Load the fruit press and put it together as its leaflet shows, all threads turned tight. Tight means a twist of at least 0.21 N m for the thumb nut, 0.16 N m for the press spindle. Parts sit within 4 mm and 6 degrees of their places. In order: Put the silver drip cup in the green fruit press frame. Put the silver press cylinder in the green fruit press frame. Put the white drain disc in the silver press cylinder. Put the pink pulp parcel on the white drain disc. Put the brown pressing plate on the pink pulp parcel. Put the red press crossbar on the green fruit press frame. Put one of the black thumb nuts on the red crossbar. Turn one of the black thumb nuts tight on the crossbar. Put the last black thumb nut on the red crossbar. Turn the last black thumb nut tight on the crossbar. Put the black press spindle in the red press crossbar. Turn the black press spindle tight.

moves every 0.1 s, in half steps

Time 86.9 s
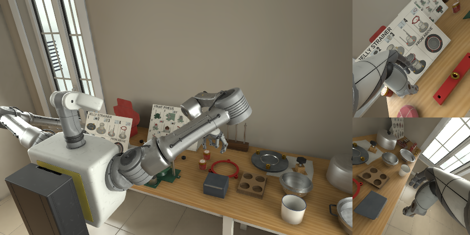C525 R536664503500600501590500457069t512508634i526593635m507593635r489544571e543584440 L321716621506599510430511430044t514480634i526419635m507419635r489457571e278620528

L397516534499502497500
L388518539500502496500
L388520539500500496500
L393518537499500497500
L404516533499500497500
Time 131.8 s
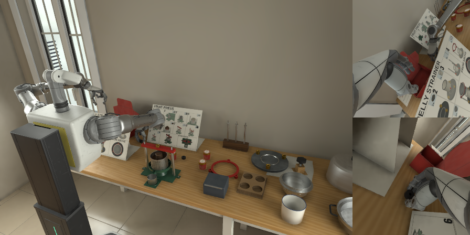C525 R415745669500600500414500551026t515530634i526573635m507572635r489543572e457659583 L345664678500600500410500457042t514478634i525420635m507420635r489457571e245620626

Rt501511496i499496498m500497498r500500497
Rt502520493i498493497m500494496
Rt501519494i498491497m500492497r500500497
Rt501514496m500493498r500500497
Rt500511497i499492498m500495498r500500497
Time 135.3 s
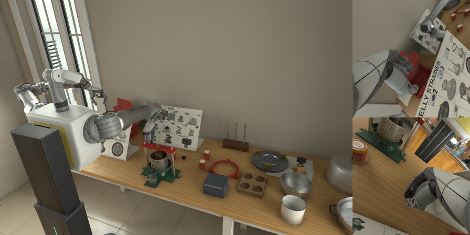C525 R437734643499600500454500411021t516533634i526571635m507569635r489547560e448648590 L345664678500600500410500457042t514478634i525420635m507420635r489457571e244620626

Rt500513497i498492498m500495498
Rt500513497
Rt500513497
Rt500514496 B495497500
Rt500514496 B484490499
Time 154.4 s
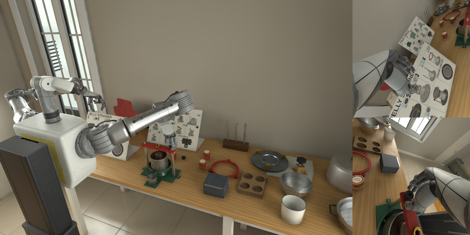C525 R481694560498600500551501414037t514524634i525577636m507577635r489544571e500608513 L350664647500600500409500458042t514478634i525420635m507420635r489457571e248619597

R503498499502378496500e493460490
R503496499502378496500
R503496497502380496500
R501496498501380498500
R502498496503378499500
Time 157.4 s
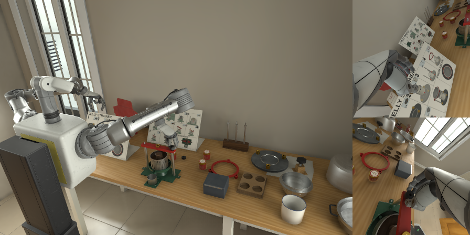C525 R481694560500600501574500432022t515530634i526568635m507569635r489546560e499605512 L350664647500600500409500458042t514478634i525420635m507420635r489457571e248620597

R501498498500622500500t500511497i499494498m500497499e501538518
R499498497500622500500t500511497
R499500497502622501500t500511497
R501500498501624503500t501512497i498493498m500496499
R501498498501624503500t501513497i498492498e522524457
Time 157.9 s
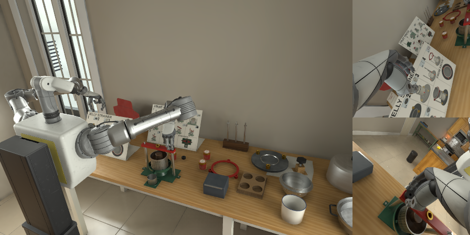C525 R481694560501600500465500406022t515531634i526569635m507569635r489546560e502614510 L350664647500600500409500458042t514478634i525420635m507420635r489457571e248620597

R501498498501622503500t501515496i498491497m499494498
R499498497502622501500t501515496
R500498496502624501500t501514496
R499498497502624501500t501514496m500495498
R499498497504624502500t501514496i499492498e517490400
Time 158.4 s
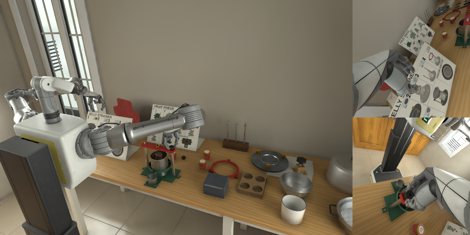C525 R481694560501600499401501487022t515530634i526568635m506568634r489546560e509616490 L350664647500600500409500458042t514478634i525420635m507420635r489457571e248620597

R499498497504622502500t501515496
R499498497504624502500t501516496i499491498
R501498498504622502500t501516495
R499498497504616502500t501515496
R499498497504606502500t501514496i498492497
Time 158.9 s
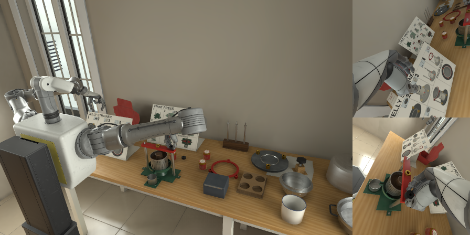C525 R481694560501600499439501579021t515531634i526568636m507569634r489546560e509609466 L350664647500600500409500458042t514478634i525420635m507420635r489457571e248620597

R499498497504588502500t501512497i498492498m500496499e487454481
R498498499502570501500t500509498i498494498m500497499
R498498499502542501500t500503500i500498500m500499500
R498498499502520501500t500500499i501500500m500501500
R499498497t500500499i501501500
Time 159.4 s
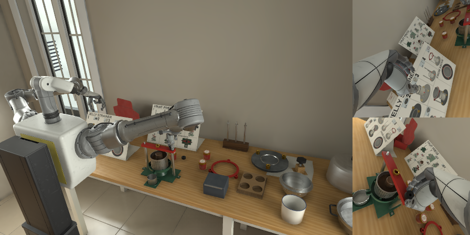C525 R481694560499600500478499598024t515529634i527569636m507570635r489546560e506600464 L350664647500600500409500458042t514478634i525420635m507420635r489457571e249620597

Ri500501500m500501500
Rt500499500i500502500m500501500
Rt500498500i500503500m500503500
Rt499494500i499508499m500506500r500499503
Rt499496501i499507500r500499506
Ri499504500
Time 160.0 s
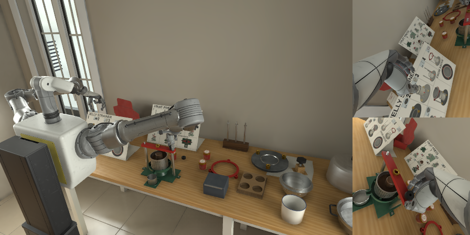C525 R481694560499600500478500598036t514524634i526577635m507576635r489545564e506599464 L350664647500600500409500458042t514478634i525420635m507420635r489457571e248620597

R499498497501494498500r500499506
R499498497501474498500m500501501r500499505
R499498497498448499500r500498505
R501498498498424499500
R498498499500406500500
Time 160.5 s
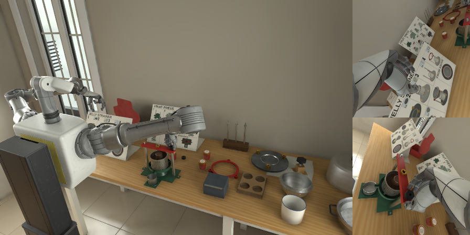C525 R482694559501600499448501585037t514524635i526577635m507577636r489543571e508606464 L350664647500600500409500458042t514478634i525420635m507420635r489457571e248620597

R498498499501392503500
R497496501501384503500
R497496501500380500500e501524604
R498498499500378500500
R498498499498378499500
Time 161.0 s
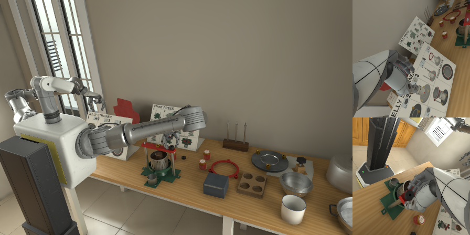C525 R481694559499600502400499490037t514524635i526577635m507577636r489543571e510614483 L350664647500600500409500458042t514478634i525420635m507420635r489457571e248620597

R498498499497378497500
R498498499498380495500
R498498499498378495500e469494602
R501498498497378497500
R501498498497378497500
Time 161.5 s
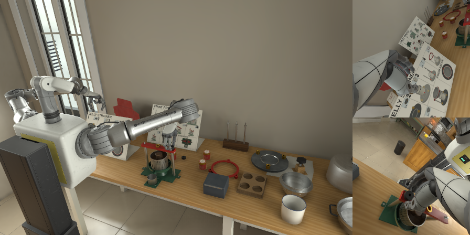C525 R481694560498600501451500413037t514524635i526577635m507577636r489543571e504615506 L350664647500600500409500458042t514478634i525420635m507420635r489457571e248620597

R501498498500380496500e472476557
R501498498501380494500
R501496498501378494500
R501496498500378496500e485462513
R503496499500378496500
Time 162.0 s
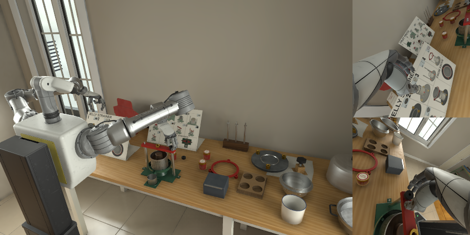C525 R481694560498600500562501422037t514524635i526577635m507577636r489543571e500607513 L350664647500600500409500458042t514478634i525420635m507420635r489457571e248620597

R503498499502378496500
R503498499502378496500
R503496499501378498500e512466444
R503496499503378499500
R501496498503378499500
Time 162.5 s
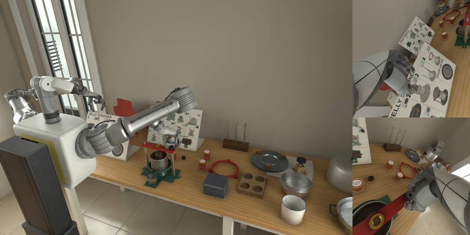C525 R481694560499600499599501517037t514524635i526577635m507577636r489543571e502599500 L350664647500600500409500458042t514478634i525420635m507420635r489457571e248620597

R501498498503378499500e522482389
R501498498504380500500
R499498497504384502500
R500500496504388502500t501504500i500498500m500497500e504496399
R502500496504402502500t501506500i500495500m500494500
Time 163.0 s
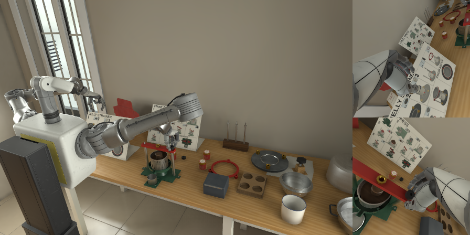C525 R481695559501600498537502593034t514526635i526576635m507576636r489543571e506597473 L350664647500600500409500458042t514478634i525420635m507420635r489457571e248620597

R501496498505424502500t501506500i500495500
R502496501505456502500t501505500i500495500m500494500
Rt500505499m500497499
Rt501516495i499493498m500493497r500501497
Rt503527490i498489496m500489494r500500497
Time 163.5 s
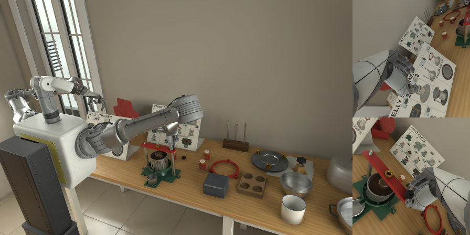C525 R481695559500600500511500599023t515531634i526570635m507570635r489544570e506596467 L350664647500600500409500458042t514478634i525420635m507420635r489457571e249620597

R498498499500506500500t502523492i498491497m500490496r500500497
R498498499500530500500t502523493i499490497m499490496r500500497
R498498499500558500500t502522493r500500497
R498496499500586500500t502521493r500500497
R499496502501602498500t501520494m500490497r500501497e498500591
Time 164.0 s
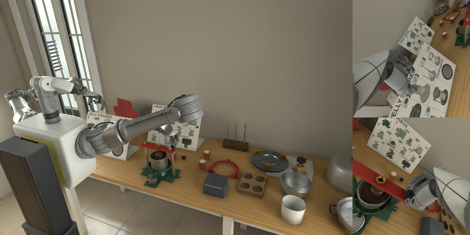C525 R481695559499600500553501584021t516532634i526570635m506569635r489544565e506597472 L350664647500600500409500458042t514478634i525420635m507420635r489457571e249620597

R499496502501612498500t501519494i498491497m500491497r500501497
R499496502499618497500t501518495i498492498r500501497
R500498500499620497500t501518495i498493498m500493497r500501497e477512632
R500498500499620497500t501516496i498494499m500494498
R500498500499620497500t501515496i499495499m500495498r500501498
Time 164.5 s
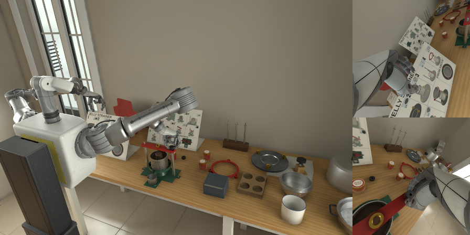C525 R481695560499600501600501497022t515531634i525570635m506569635r489545561e503599499 L350664648500600500409500458042t514478634i525420635m507420635r489457571e249620597

R501498498498620499500t500514496r500501499e478532582
R501498498498620499500t500512497i499496499m500496499
R501498498498620499500t500510497i499496499r500501500
R501498498498620499500t500510498i499497499m500497499
R502498496498620499500t500509498e498534519
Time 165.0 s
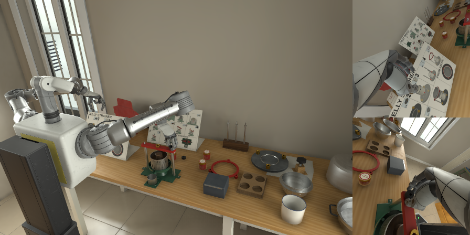C525 R481695560500600500547500412023t515531634i526570635m506570635r489547560e500608513 L350664648500600500409500458042t514478634i525420635m507420635r489457571e248620597

R502498496500620500500t499508498
R502498496500620500500t499508498
R502498496502620501500t499509498
R500498496502618501500t499510498
R500498496502620501500t499511497i499496499e524520447
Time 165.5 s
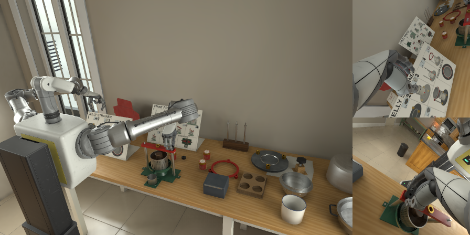C525 R481695560501600500447501415023t515531635i525570635m506570635r489547560e504616507 L350664647500600500409500458042t514478634i525420635m507420635r489457571e248620597

R500498496501620503500t500512497i499495499m500495499
R500498496501620503500t499512497
R499498497502620501500t499511497
R499498497502620501500t499510497i500496499m500496498e517490400
R499498497502620501500t499509498i500497499m500497499
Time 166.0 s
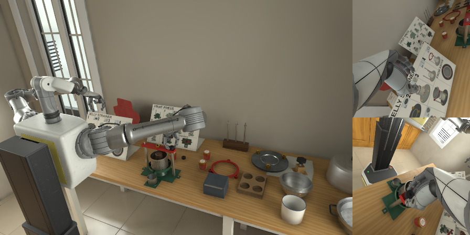C525 R481695560501600499400501494023t515531634i525570635m506569635r489547560e509616486 L350664647500600500409500458042t514478634i525420635m507420635r489457571e248620597

R499498497502620501500t499508498m500498499r500499501
R499498497504620502500t499509498
R499498497504616502500t499510498m500497499
R499498497504608502500t499511497i499496499
R496498498502592501500t499511497i499495499m500495498r500501499e488452473
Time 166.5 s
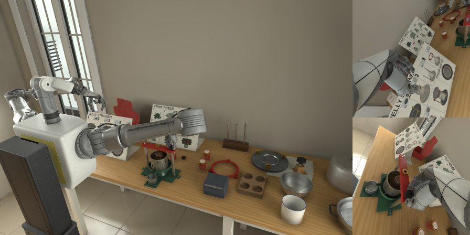C525 R482695559500600499450501587022t515531634i526570635m506570635r489546561e509609464 L350664647500600500409500458042t514478634i525420635m507420635r489457571e248620597

R496498498503572499500t499507498i499496499m500497499
R498496499503542499500t500502500i500499500m500499500r500499500
R498496499502518501500t500499500i500501500m500501500r500499501
R498498499
Rt500499500i500502500m500501500
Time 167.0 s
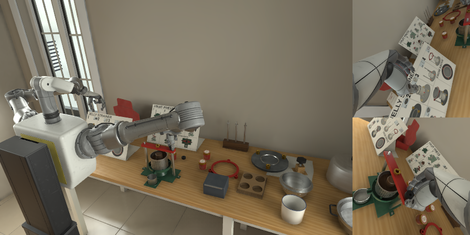C525 R482695560499600500475500597026t515529635i526571635m506571635r489546561e507602463 L350664647500600500409500458042t514478634i525420635m507420635r489457571e249620597

R498498499501500498500m500502500
Rt500497500i500504500m500504500
Rt499494499i500505500m500506500r500499503
Rr500499506
Rt500497500r500498507
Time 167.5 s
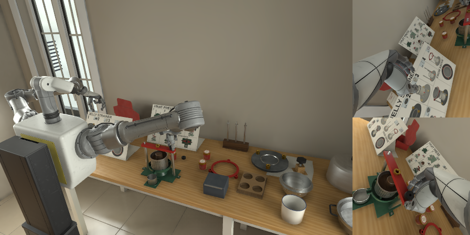C525 R481695560500600500475500597036t514524634i526576635m506576635r489545564e507601463 L350664647500600500409500458042t514478634i525420635m507420635r489457571e249620597

R499498497500498500500r500499506
R497498497500476500500t500501500r500499504
R499498497500450500500
R501498498500422500500
R501498498500402500500r500500501
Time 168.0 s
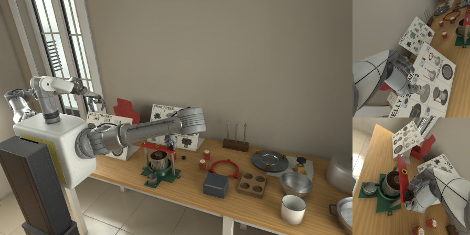C525 R482694559501600500439501579037t514524634i526577635m506577635r489543571e509608463 L350664647500600500409500458042t514478634i525420635m507420635r489457571e248620597

R498498499500388500500
R497496501499380502500e507530591
R497496501499378502500
R497496501500378500500
R498498499499376497500
